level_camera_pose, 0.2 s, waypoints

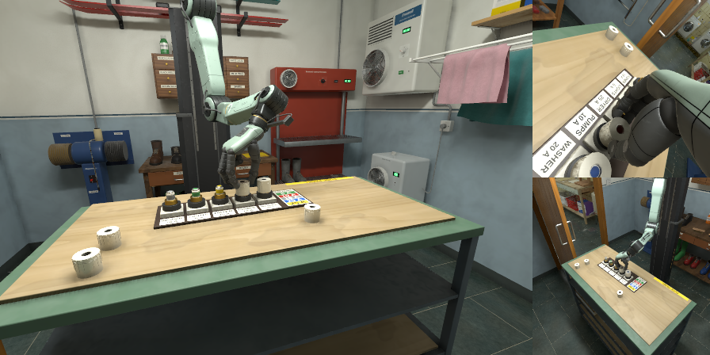R -74 210 715, 0 100 0, -87 0 -49, 35, tips 16 28 148, 32 81 151, 8 83 150, -13 52 68. Base. Camera 300, 0 27 96, 100 2 0
R481552429500600500413500451035t500500500i500500500m500500500r500500500 B500500500

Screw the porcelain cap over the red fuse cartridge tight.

R481553429500600500412500452035t501501500i499501499
